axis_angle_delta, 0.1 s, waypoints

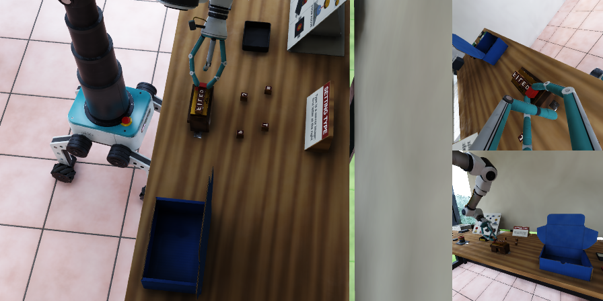R 443 -143 105, -2 -72 -69, -25 67 -70, 46, tips 0 53 154, 16 9 199, -16 8 199. Base. Camera 761 -1141 1568, -11 47 -87, 97 26 2

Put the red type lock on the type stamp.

position: -0.1 0.0 -0.2; rotation: 0.79 -0.60 0.15 0.5; gripper: 3.2; thumb: 0.0 0.0 -0.1; index: -0.6 -0.1 -0.2; middle: 0.6 -0.1 -0.2
base: 0.0 0.1 0.0
